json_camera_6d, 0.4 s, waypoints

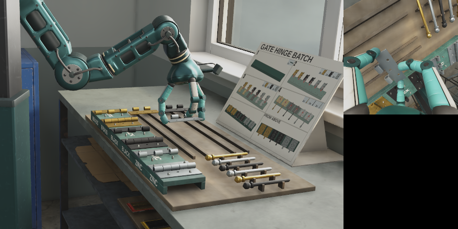R 47 6 1434, 10 99 -5, -60 2 -80, 69, tips 0 -60 152, 2 1 139, -57 33 152. Base. Camera 476, 5 -96 -26
{"arm": {"position": [0.047, 0.006, 1.434], "rotation": [0.793, -0.107, -0.599, -0.601, 0.020, -0.799], "gripper": 0.069, "thumb": [0.000, -0.060, 0.152], "index": [0.002, 0.001, 0.139], "middle": [-0.057, 0.033, 0.152]}, "base": [0.000, 0.000, 0.000]}

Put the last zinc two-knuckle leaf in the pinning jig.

{"arm": {"position": [0.008, 0.042, 1.294], "rotation": [0.793, -0.105, -0.600, -0.602, 0.013, -0.798], "gripper": 0.054, "thumb": [0.000, -0.021, 0.145], "index": [0.001, 0.001, 0.139], "middle": [-0.001, 0.008, 0.136]}, "base": [0.000, 0.000, 0.000]}
